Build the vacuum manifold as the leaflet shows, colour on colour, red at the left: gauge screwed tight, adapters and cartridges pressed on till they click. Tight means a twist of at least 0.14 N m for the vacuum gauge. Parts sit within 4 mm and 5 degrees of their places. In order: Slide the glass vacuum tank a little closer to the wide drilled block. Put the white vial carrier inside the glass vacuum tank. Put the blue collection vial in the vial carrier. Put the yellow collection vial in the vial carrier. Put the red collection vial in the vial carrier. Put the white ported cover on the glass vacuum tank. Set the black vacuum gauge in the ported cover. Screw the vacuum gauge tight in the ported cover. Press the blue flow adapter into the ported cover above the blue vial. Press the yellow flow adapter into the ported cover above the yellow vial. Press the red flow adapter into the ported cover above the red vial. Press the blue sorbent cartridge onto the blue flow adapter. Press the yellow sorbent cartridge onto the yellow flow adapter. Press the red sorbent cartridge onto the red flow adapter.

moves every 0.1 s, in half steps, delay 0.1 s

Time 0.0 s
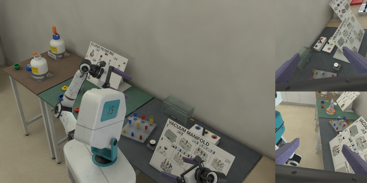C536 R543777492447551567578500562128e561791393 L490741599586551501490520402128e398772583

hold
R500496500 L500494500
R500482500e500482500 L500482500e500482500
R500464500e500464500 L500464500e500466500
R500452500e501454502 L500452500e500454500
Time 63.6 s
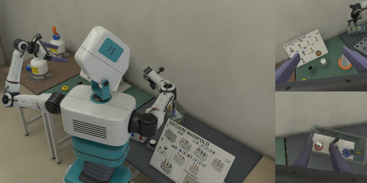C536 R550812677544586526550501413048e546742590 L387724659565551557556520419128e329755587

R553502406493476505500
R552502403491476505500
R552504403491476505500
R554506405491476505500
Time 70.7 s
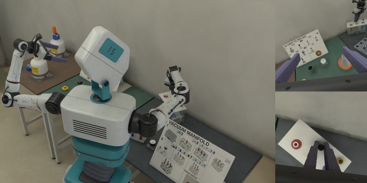C536 R567814672516596523581500442017e559740582 L388724659564551557556520419128e328755587

R501504498499500502500
R500502500
hold
hold
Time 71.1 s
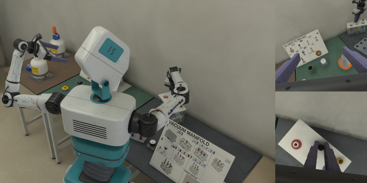C536 R567815672515596522581500442017e559740582 L388723659564551557556520419128e328755587

Re501492498
Re499482502
Re497474503
Re495466503
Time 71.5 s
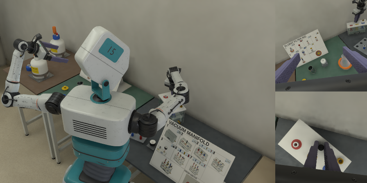C536 R567815672516596522581500442017e559740582 L388723659564551557556520419128e328755587

Re493460505
Re488456506
hold
R501500498
hold
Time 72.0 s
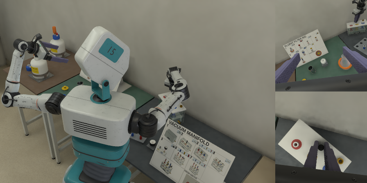C536 R567815672516596523582500442017e558735583 L388723659564551557556520419128e328755587

hold
R501500498500500500515
R501502498500500500511
hold
hold
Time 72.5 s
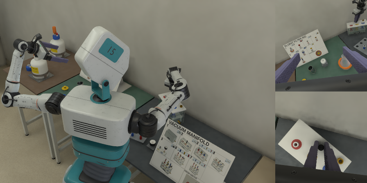C536 R567815672516596523582500442017e558734583 L388723659564551557556520419128e328755587

hold
hold
hold
R497484497
R495460493500500500538
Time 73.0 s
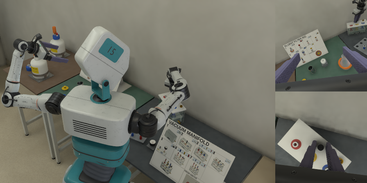C536 R567815672516596523582500442028e558734583 L388723659564551557556520419128e328755587

R488452483500492500500
R480466468497480500500
R476486457494470501500
R474500453494466501500
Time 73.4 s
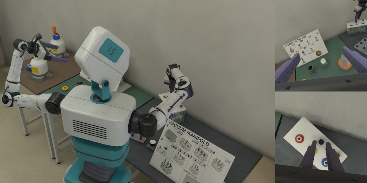C536 R565807668514596523585500448028e563728579 L388723659564551557556520419128e328755587

R474508453495464503500
R474508453495464503500
R473510450493464502500
R473510450494464501500
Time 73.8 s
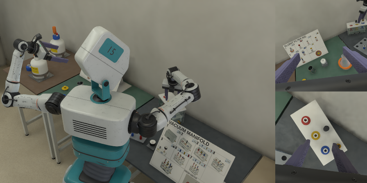C536 R559808657507597523596499472066e571727571 L388723659564551557556520419128e328755587

R474510453494464501500
R474510453493464502500
R472510452493464502500e516498477
R473510450494464501500e516494474
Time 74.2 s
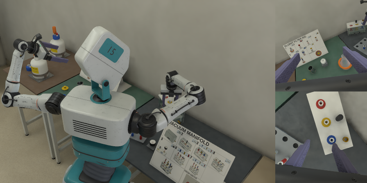C536 R553810647501598520600499500066e576727564 L388723659564551557556520419128e328755587

R475508451496464499500
R476510450494464501500
R475510451493464499500
R475510451494464498500
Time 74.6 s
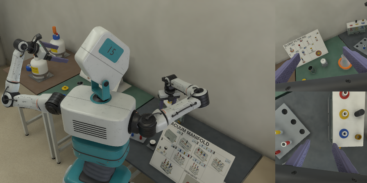C536 R548812636497599516596499527066e579726558 L388724659564551557556520419128e328755587

R475510451494464498500
R476510450494464498500
R476510450496464499500
R476512450496464499500
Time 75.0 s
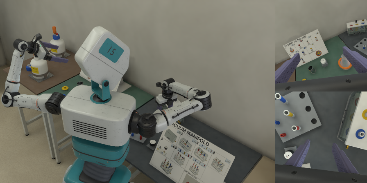C536 R542814625495599511585499552066e581727555 L388723659564551557556520419128e328755587

R477514453494464498500
R477514453495464496500
R477514453495464496500e503496493
R479516452495464496500e503494493
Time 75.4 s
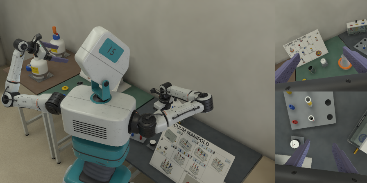C536 R537817615494600507567499574066e583728552 L388724659564551557556520419128e328755587

R478518454497462497500
R477520456497464497500
R480520455495464496500
R480522455497464495500
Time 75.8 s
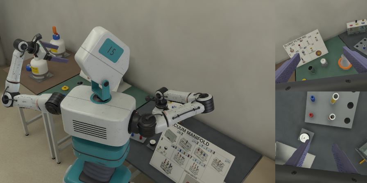C536 R532821605496600503544499590066e583728551 L388724659564551557556520419128e328755587

R480524455498464496500
R478524457498464496500
R483520463498470496500
R487516471498476499500
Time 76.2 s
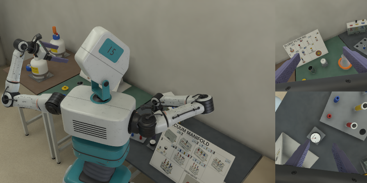C536 R528826595499600501518499598066e583730551 L388723659564551557556520419128e328755587

R491510482498486499500
hold
hold
R500504500
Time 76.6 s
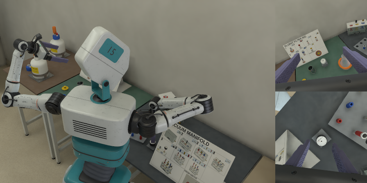C536 R526828591500600500507500600066e583731552 L388723659564551557556520419128e328755587

R500520500
R500538500e494514513
R500544500e493518515
R500542503e494520513
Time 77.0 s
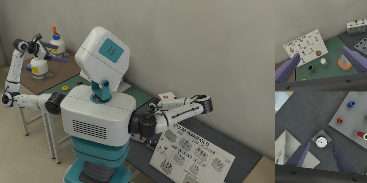C536 R526832591500600500507500600066e582733554 L388723659564551557556520419128e328755587

R500536500e494520511
R500528500e497516507
R500516500e502508501
hold
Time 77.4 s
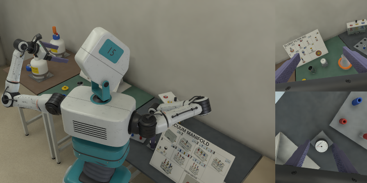C536 R526840591500600500507500600066e581737556 L388723659564551557556520419128e328755587

hold
R500500500500498500460
R500500500500498500460
R500500500500500500460
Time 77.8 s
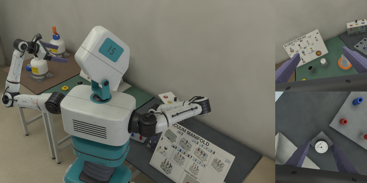C536 R526841591500600500506500600066e581737556 L388724659564551557556520419128e329755587

hold
R500500500500500500460
R500500500500500500490
R500496500500500500490
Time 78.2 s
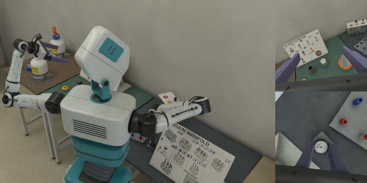C536 R526841591500600500506500600038e581737556 L388724659564551557556520419128e329755587

R500482500500500500490
R502462504
R515446520500504500500
R529438537500510500500
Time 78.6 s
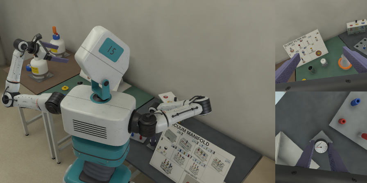C536 R526837591500600500506500600038e582735555 L388723659564551557556520419128e329755587

R539436550500514500500
R546438561500514500500e499466492
R551444564500514500500
R553448568498514499500
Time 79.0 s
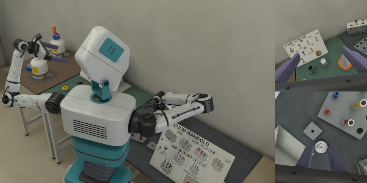C536 R534823602500600500515500599038e583728551 L388724659564551557556520419128e328755587

R556456574500514500500
R558464575501514498500
R559470576501516498500
R561472578501516498500
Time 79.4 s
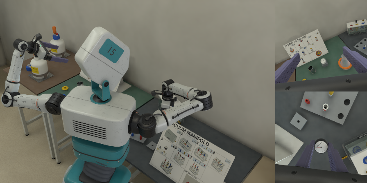C536 R546814617499600499526501597038e581726554 L388723659564551557556520419128e328755587

R561474578501514498500
R561472578501514498500e472494544
R561472578501514498500
R561472578501514498500
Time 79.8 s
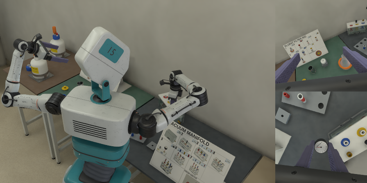C536 R559807634499600499537501593038e576725563 L388723659564551557556520419128e328755587

R557478572501514498500
R553480568501512498500
R541498551503510497500
R523520532503506497500
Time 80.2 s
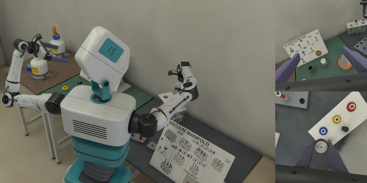C536 R571802650498600499546502589038e566728576 L388724659564551557556520419128e328755587

R513526516
R506514505
hold
hold
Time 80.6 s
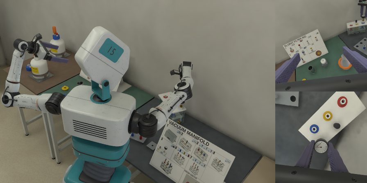C536 R575806654500600500548500588038e561732581 L388724659564551557556520419128e328755587

R500502500500502500500
R498508499
R498514499
R500514500
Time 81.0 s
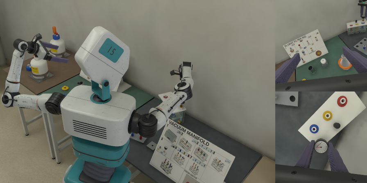C536 R575806654500600500549500587038e561732580 L388723659564551557556520419128e328755587

R500512500
R499510502
R500508500500506500500
R500504500500536500500
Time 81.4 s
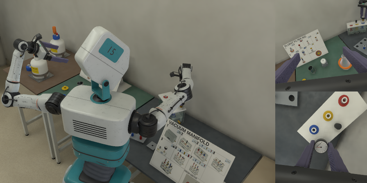C536 R574809654500600500549500587038e561734581 L388723659564551557556520419128e328755587

R500502500500568500500
R500504500500582500500
R500504500500584500500
R500504500500584500500
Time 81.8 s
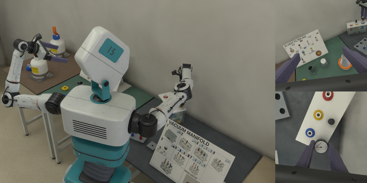C536 R574810654499600500580500560038e561734581 L388723659564551557556520419128e328755587

R500504500498580499500
R500504500500550500500
hold
R500502500500502500500
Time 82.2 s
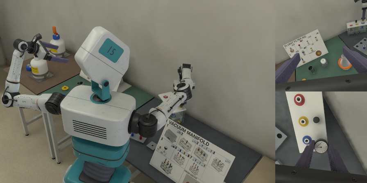C536 R574810654499600500599501511038e561733581 L388723659564551557556520419128e328755587

hold
R500504500500498500515
R500504500500494500508
R500504500500484500500
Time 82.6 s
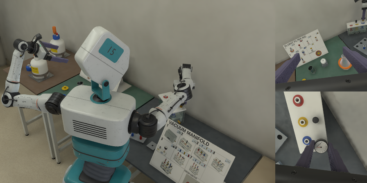C536 R574810654499600500599500510038e561733581 L388723659564551557556520419128e328755587

R500504500500448500500
R502500501500412500500
R500498500500396500500
R498500499500394500500
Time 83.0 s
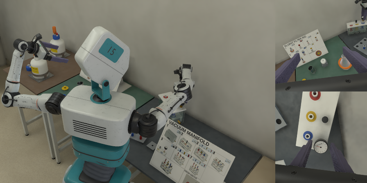C536 R575810654500600500584500554053e561734581 L388723659564551557556520419128e328755587

R501500498500394500500e500498500
R500500500500394500500
R499500502500392500500
R500500500500392500500
